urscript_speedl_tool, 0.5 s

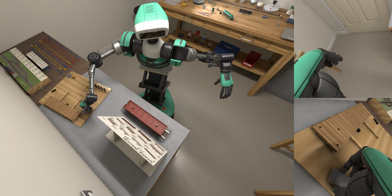R -528 962 530, 0 100 -1, -96 0 27, 16, tips 15 24 125, 15 66 126, 6 44 74, -10 40 66, -21 39 59. L 454 797 566, 0 100 1, -10 -1 100, 96, tips 15 12 123, 21 -106 124, 4 -106 125, -13 -107 122, -28 -104 102. Base. Camera 1826, -5 84 55, 100 5 0

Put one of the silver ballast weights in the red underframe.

speedl(in_tool([-0.002, -0.008, -0.034, 0.00, 0.00, 0.00]), a=5) # right
rq_move(255) # right
set_thumb([0.004, 0.040, -0.012]) # right
set_index([0.006, -0.039, -0.013]) # right
set_middle([0.000, 0.001, -0.012]) # right
set_ring([0.002, 0.000, -0.011]) # right
set_little([0.000, 0.002, -0.009]) # right
speedl(in_tool([0.000, 0.000, 0.000, 0.00, 0.00, 0.00]), a=5) # left
rq_move(0) # left
set_thumb([0.000, 0.000, 0.000]) # left
set_index([0.000, 0.000, 0.000]) # left
set_middle([0.000, 0.000, 0.000]) # left
set_ring([0.000, 0.000, 0.000]) # left
set_little([0.000, 0.000, 0.000]) # left
set_base([0.000, 0.000, 0.000])
